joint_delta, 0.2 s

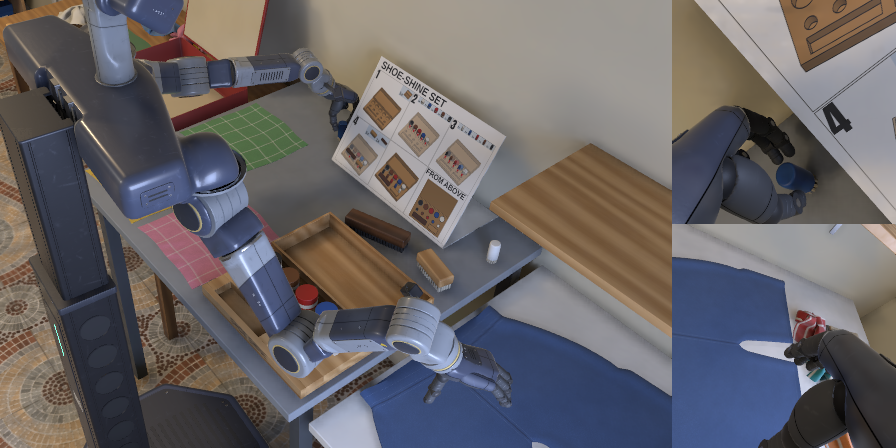R joints 71 45 3 87 26 -104 -37, 312 -635 213, 0 0 -100, 91 -41 0, 96, tips 15 -12 123, 21 106 124, 4 106 125, -13 107 122, -28 104 102. L joints 26 64 -67 35 52 -44 10, 723 276 53, 0 -1 -100, -100 -1 0, 34, tips 15 -22 125, 24 -71 125, 6 -72 126, -10 -40 66, -21 -39 60. Torso joints 664. Base. Camera -339 -1125 1290, 44 59 -67, 82 -57 4

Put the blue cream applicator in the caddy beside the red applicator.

L496499502492501505496501t500500500r500500500l500500500 B500500500
